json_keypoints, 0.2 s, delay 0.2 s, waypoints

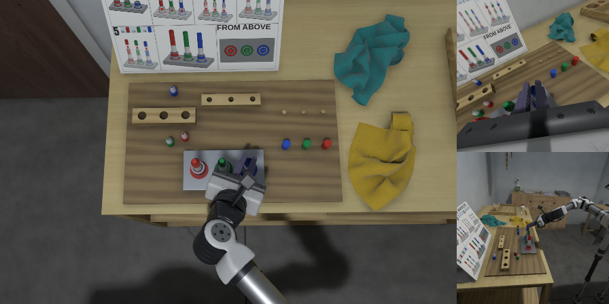R 750 -213 138, 76 -32 -57, -38 -92 1, 11. Base. Camera 573 -183 1001, 23 1 -97, -3 -100 -2
{"arm": {"points": [658.7, -174.7, 205.9, 755.9, -198.6, 138.0, 744.2, -227.0, 138.1]}, "base": [0.0, 0.0, 0.000]}

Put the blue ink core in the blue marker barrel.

{"arm": {"points": [658.7, -174.1, 206.4, 761.9, -182.8, 138.1, 737.7, -241.7, 138.6]}}
